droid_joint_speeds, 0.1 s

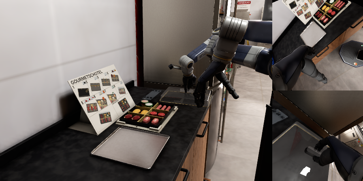R joints 102 97 -119 120 58 -91 144, 208 -503 80, 0 0 -100, -49 -87 0, 18, tips 15 29 124, 25 62 126, 7 63 125, -10 40 59, -20 38 54. L joints -61 98 58 125 -100 -113 -100, 304 185 272, -30 22 -93, -76 53 37, 96, tips 15 12 123, 21 -106 124, 4 -106 125, -13 -107 122, -28 -104 102. Torso joints 671. Base. Camera 624 888 549, -5 -95 -31, -100 7 -3

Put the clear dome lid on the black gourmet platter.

[0.08, 0.30, 0.31, 0.29, 0.06, 0.11, -0.48, 0.97, 0.000, 0.000, 0.000, 0.000, 0.000, 0.000, 0.000, 0.000, 0.000, 0.000, 0.000, 0.000, 0.000, 0.000, 0.000, 0.00, 0.00, 0.00, -0.01, 0.01, 0.00, 0.01, 0.00, 0.000, 0.000, 0.000, 0.000, 0.000, 0.000, 0.000, 0.000, 0.000, 0.000, 0.000, 0.000, 0.000, 0.000, 0.000, 0.000, 0.000, 0.000, 0.00]
